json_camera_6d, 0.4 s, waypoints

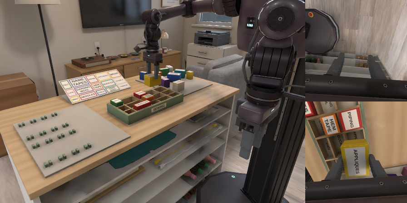R 0 -138 1095, 0 91 41, -58 -33 74, 54. L 230 107 488, 1 91 41, -72 29 -63, 51. Base. Camera 467, 0 -91 -41
{"right": {"position": [0.000, -0.138, 1.095], "rotation": [-0.814, 0.240, -0.529, -0.581, -0.333, 0.743], "gripper": 0.054}, "left": {"position": [0.230, 0.107, 0.488], "rotation": [0.689, 0.297, -0.661, -0.725, 0.288, -0.626], "gripper": 0.051}, "base": [0.000, 0.000, 0.000]}

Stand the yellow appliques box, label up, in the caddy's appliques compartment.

{"right": {"position": [-0.012, -0.118, 1.095], "rotation": [-0.737, 0.273, -0.618, -0.676, -0.305, 0.671], "gripper": 0.052}, "left": {"position": [0.230, 0.107, 0.488], "rotation": [0.694, 0.300, -0.654, -0.720, 0.287, -0.632], "gripper": 0.051}, "base": [0.000, 0.000, 0.000]}
